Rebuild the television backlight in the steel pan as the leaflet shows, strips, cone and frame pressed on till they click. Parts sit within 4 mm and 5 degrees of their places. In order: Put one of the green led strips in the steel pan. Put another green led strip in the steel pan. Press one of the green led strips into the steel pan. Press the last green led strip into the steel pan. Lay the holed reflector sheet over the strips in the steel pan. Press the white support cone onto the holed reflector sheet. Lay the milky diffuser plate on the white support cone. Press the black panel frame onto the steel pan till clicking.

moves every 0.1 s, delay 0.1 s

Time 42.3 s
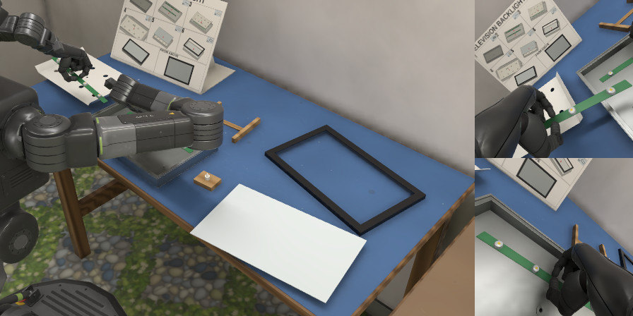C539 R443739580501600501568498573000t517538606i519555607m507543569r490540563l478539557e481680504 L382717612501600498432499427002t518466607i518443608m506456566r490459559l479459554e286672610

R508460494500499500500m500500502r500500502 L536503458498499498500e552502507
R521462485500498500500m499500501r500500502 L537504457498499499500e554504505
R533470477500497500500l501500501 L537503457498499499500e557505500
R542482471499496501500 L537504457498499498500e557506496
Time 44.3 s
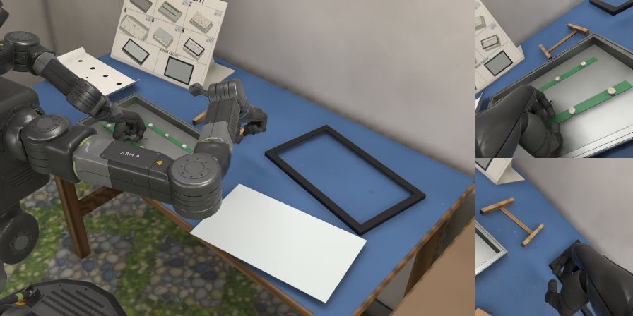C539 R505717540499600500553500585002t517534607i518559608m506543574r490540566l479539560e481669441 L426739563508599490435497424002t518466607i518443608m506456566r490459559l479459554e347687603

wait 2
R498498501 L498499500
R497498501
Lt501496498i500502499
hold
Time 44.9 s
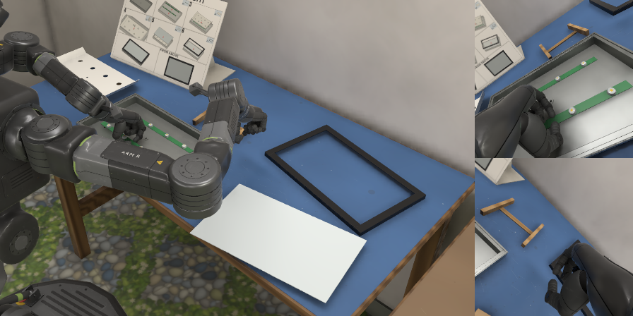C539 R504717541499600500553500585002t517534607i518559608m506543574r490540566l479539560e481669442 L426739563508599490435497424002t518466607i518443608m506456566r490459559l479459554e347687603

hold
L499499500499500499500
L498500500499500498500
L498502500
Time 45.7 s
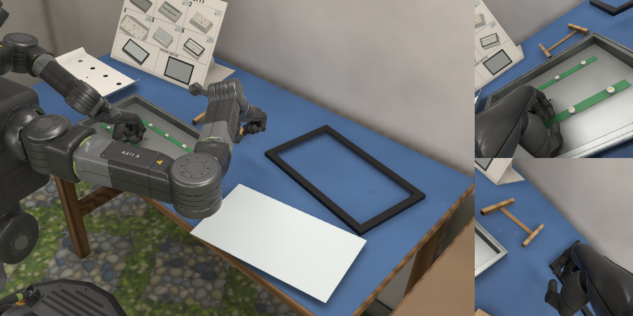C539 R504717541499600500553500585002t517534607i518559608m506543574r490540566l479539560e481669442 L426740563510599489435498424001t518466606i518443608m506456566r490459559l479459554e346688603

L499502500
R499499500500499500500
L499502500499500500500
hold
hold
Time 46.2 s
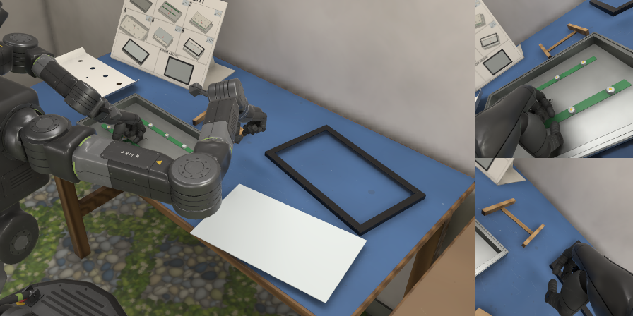C539 R504717541499600500552500586002t517534607i518559608m506543574r490540566l479539560e481669442 L426740563510599488435497424001t518466606i518442608m506456566r490459559l479459554e345688603

L499503500
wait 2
L499501500
L499499500
L499498500
L499496500
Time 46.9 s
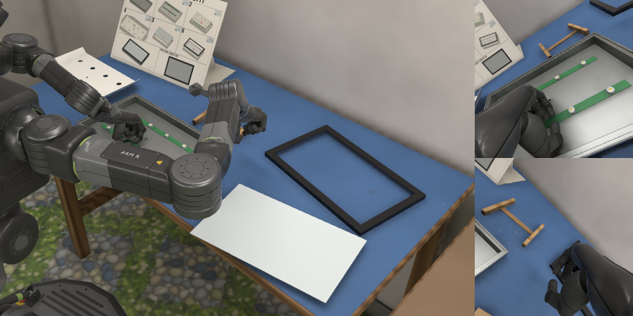C539 R504717541499600500552500585002t517534607i518559608m506543574r490540566l479539560e481670442 L426740563510599488435497424001t518466606i518442608m506456566r490459559l479459554e345688603

L499495500
L499495500
hold
hold
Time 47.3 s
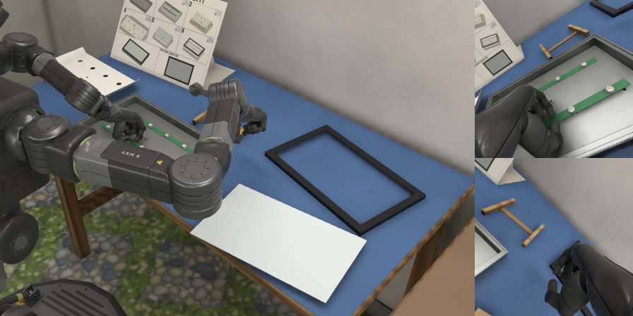C539 R504717541499600500552500585002t517534607i518559608m506543574r490540566l479539560e481670442 L426739563510599488435497424001t518466606i518442608m506456566r490459559l479459554e345688603

hold
L498500499501501500500
L498500499502502501500
L498501499501502501500
L499502500
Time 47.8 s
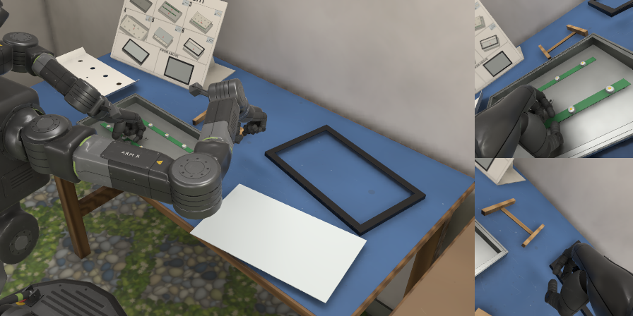C539 R504717541499600500552500585002t517534607i518559608m506543574r490540566l479539560e481670442 L426739563509599489434498425001t518466606i518442608m506456566r490459559l479459554e346687603

L499503501
L499502501
L499501499
L498500499
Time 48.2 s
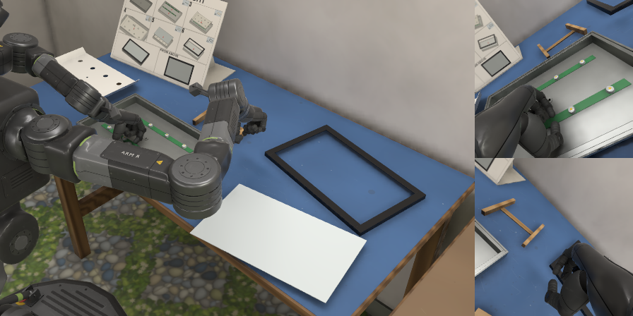C539 R504717541499600500552500585002t517534607i518559608m506543574r490540566l479539560e481669442 L426740563509599489434497425001t518466606i518442608m506456566r490459559l479459554e345688603

L499500499
L499500500
hold
hold
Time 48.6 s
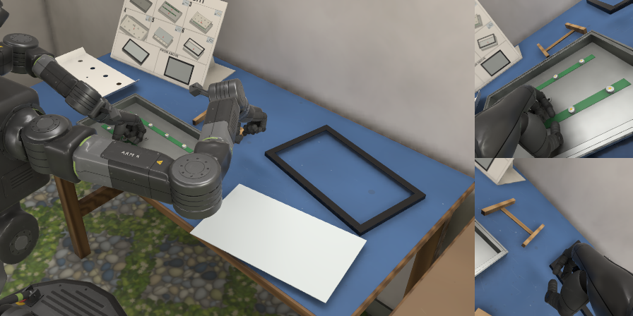C539 R504717541499600500552500585002t517534607i518559608m506543574r490540566l479539560e481669442 L426741563509599489434497425001t518466606i518442608m506456566r490459559l479459554e346688603

L499499500
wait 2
Lt500498499i500502499
Lt500499500i500501500
Lt500501500i500499500
Lt500502500i500498500
Lt500503500i500497500
Lt500504500i499496500
Li499495500m500500502r500500502l500501501
Lm500500504
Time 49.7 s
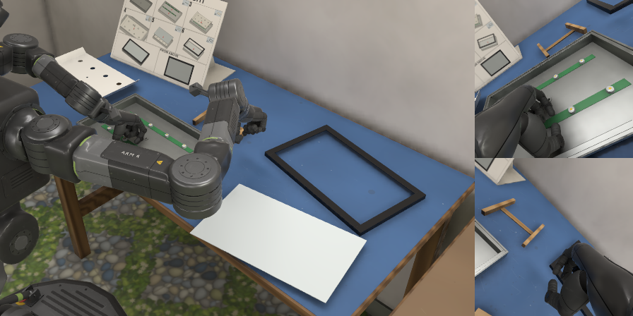C539 R504717541499600500552500585002t517534607i518559608m506543574r490540566l479539560e481669442 L426741563509599489434497425007t518470606i518438608m506456567r490459559l479459554e345688603

Ll500500502
Lr500500502l500500502
L499498500501500501500
L499497500504501503500r500501501
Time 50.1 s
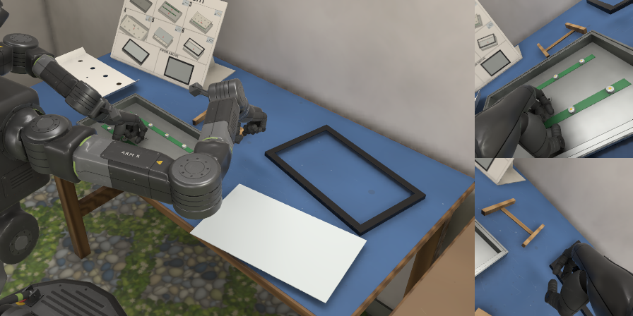C539 R504717541499600500552500585002t517534607i518559608m506543574r490540566l479539560e481670442 L426741563508599489434497425009t518470606i518436608m506457570r490459562l478460556e346688603

L500495499506502505500m500500501r500501501l501500501
L500495499507502507500m500500502r500500502l501501502e517486494
L500495499506502506500m500500503r500500502l501501502
L499497500r500500502
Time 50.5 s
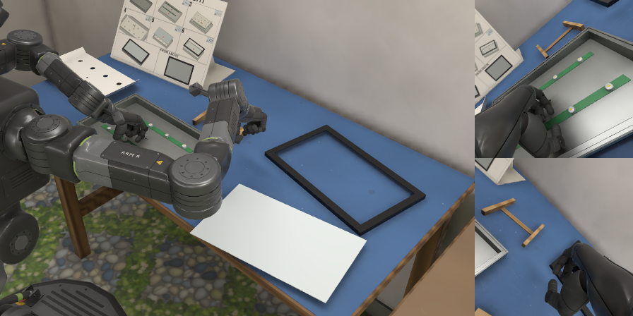C539 R504717541499600500552500585002t517534607i518559608m506543574r490540566l479539560e481670442 L426740563500600497432498427009t518470606i518436608m506457571r490459564l479460558e350685602

L498499500501500501500m500500502r500500502l500500501
L498499500l500500501
Lt500495500i501505500m500500501r500500501l500500501
hold
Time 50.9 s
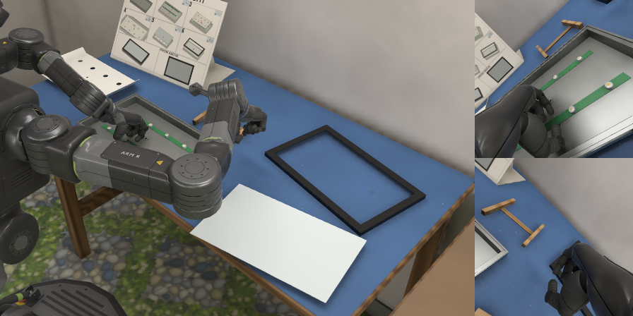C539 R504717541499600500552500585002t517534607i518559608m506543574r490540566l479539560e481670442 L425739564499600499432498427008t518470606i518436608m506457574r490460566l479461559e352683601

Li501505500
Li500505500
Li500505500
Lt499499500i500505500
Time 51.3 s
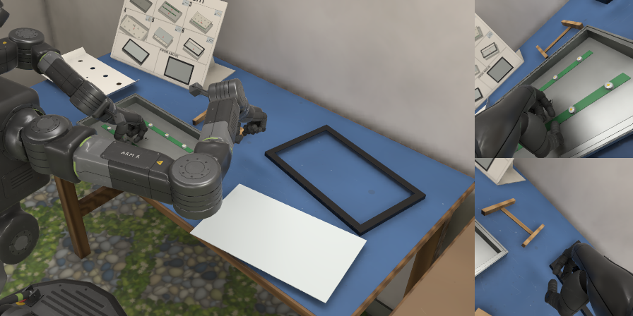C539 R504717541499600500552500585002t517534607i518559608m506543574r490540566l479539560e481670442 L426739564499600499432498427001t518465607i518442608m506457574r490460566l479461559e352683601

Lt500498500i501505500
Lt500497500i501505500
Lt500496500
Li500502499
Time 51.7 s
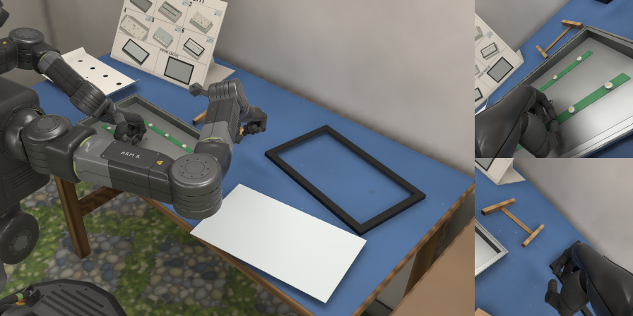C539 R504717541499600500552500585002t517534607i518559608m506543574r490540566l479539560e481670442 L426739563499600499432498427000t518463607i519449608m506457574r490460566l479461559e352683601

L499501500t500496500
L499504500t500495499
L499506500t500499499i500502499
L499507500t500498498i500503498m500500498r500500498l500500499
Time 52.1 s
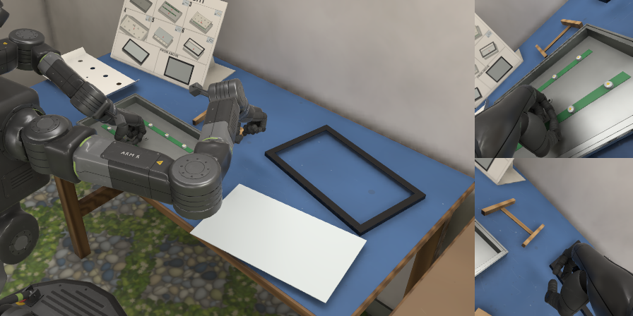C539 R504717541499600500552500585002t517534607i518559608m506543574r490540566l479539560e481670442 L426740564499600499432498427000t517460607i519448608m506457574r490460566l479461559e352684601

L498509499i501504499m500500497r500500497l501500497
L498511499m500500497
L498513499m500500497r500500497
L498513498m500500497r500500497l500500498
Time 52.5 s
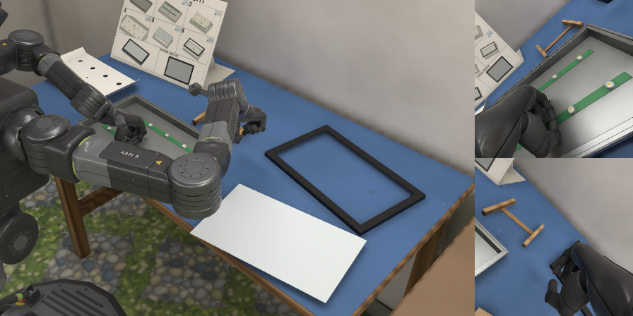C539 R504717541499600500552500586002t517534607i518559608m506543574r490540566l479539560e481670442 L426741564500600499432499427000t518461605i520450606m507457571r490460563l479461557e351685601

L498513498m500500497l500500498
Lm500500497r500499498l500499498
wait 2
Rt500494501i499506500 L498508497t501492497i501506498
Rt499489500i498512500 L498503497t501488495i501509496
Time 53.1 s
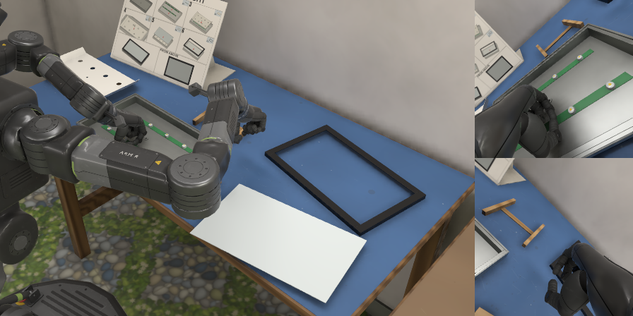C539 R504717540499600500552500585003t517533607i518560608m506543574r490540566l479539560e481670442 L426741564500600499432499427000t518461605i520450605m507457567r490459560l479460554e351685601

Rt499485500i498516500 L498498498t501492497i501505498m500500502r500500501l500500501
Rt497486501i498514500 L498492498t501498500i500498501m500501503r500501503l500501503
Rt499491500 L498486499t500509502i498488501m500500506r500502504l500501504
R497498501t499496500 L498480500t499515501i496482501m500500506l500501504e501486501
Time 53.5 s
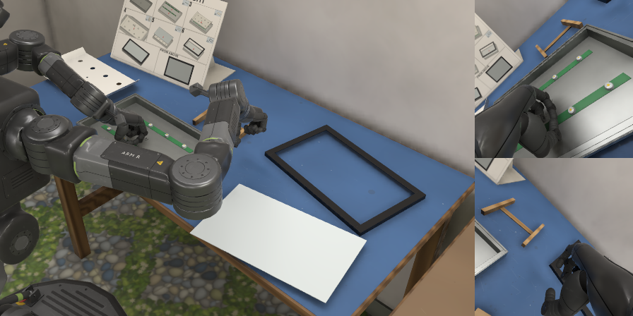C539 R505717540499600500552500585028t515517608i516577608m506543574r490540566l479539560e481670442 L426739563499600499432498427000t518461605i520447607m507457570r490460563l478461557e352684601

R492499505 L496470503t499519502i497480501r500500502l500500502e499480503
R486500510500501499500t500499500 L494461507t498517501i497482500l500500502
R476500519500502499500 L485464520t498512502r500499501
R467500527500502500500 L477472532t498506500r500499501
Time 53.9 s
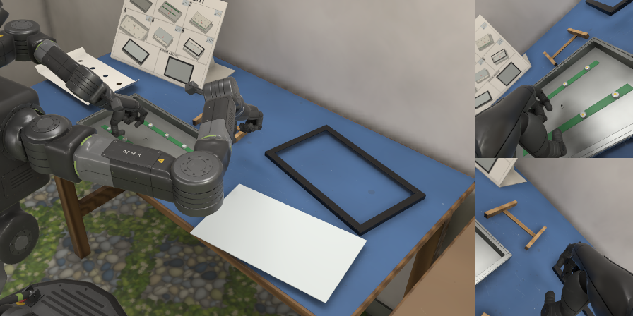C539 R499717545500600500553500585030t516515607i516578608m506543574r490540566l479539560e482669445 L423725567499600499432498427026t516482608i516424607m507457574r490460565l478461560e348676604

R460500533500502500500 L470485542
R458501535500503500500 L468494544t500501499e451494518
R456501536500503500500e509497544 L468498545e449496515
R457501535500502500500e507496548 L469499544e449497511
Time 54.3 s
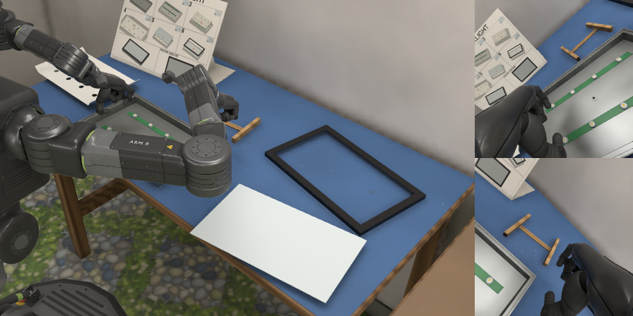C539 R482718559499600500556500583030t516515607i516578608m506543574r490540566l479539560e486669461 L410721585499600499432498427030t515484607i516422607m507457574r490459566l478461560e327673612

R457501535500502500500 L469499544e448499508
R457501536500503500500 L468499544e449499504
R456501536 L468499545e450499501
R457501536500502500500 L468499545e451499498
